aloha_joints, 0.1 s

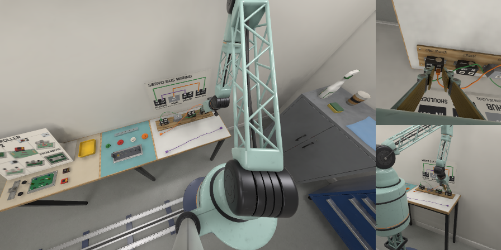R joints 20 62 135 -15 -49 -7, 687 -166 97, 54 1 -84, -1 100 0, 27. Torso joints 354. Base. Head -17 58. Camera 46 189 968, 51 -16 -85, -30 -95 0
[0.342, 1.085, 2.350, -0.256, -0.857, -0.131, 0.15, 0.354, 0.000, 0.000, 0.000, -0.304, 1.009]

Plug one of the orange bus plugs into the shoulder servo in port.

[0.333, 1.031, 2.390, -0.233, -0.826, -0.123, 0.15, 0.355, 0.000, 0.000, 0.000, -0.304, 1.010]
